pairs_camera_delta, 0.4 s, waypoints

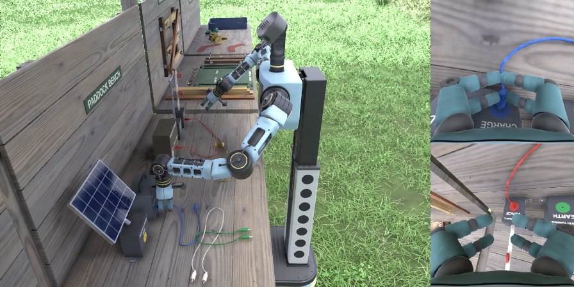R -66 -230 2107, -57 45 69, -36 62 -70, 25, tips 19 -20 109, 19 21 109, -19 21 109, -19 -21 110. L -202 276 1456, 2 87 49, 10 49 -87, 0, tips 19 3 106, 19 -7 106, -19 -10 106, -19 12 107. Base. Camera 977, -4 -87 -49

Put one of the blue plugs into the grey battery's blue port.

R: position x=+0 y=+0 z=+0 thumb thumb_x=+0 thumb_y=+0 thumb_z=+0 index index_x=+0 index_y=+0 index_z=+0 middle middle_x=+0 middle_y=+0 middle_z=+0 ring ring_x=+0 ring_y=-1 ring_z=+0 | L: position x=-7 y=+0 z=+1 rotation rx=+0.0 ry=+0.0 rz=+0.1 thumb thumb_x=+0 thumb_y=-13 thumb_z=-12 index index_x=+0 index_y=+20 index_z=-21 middle middle_x=+0 middle_y=+21 middle_z=-20 ring ring_x=+0 ring_y=-22 ring_z=-23 | base forward=+0 left=+0 turn_left=+0.0
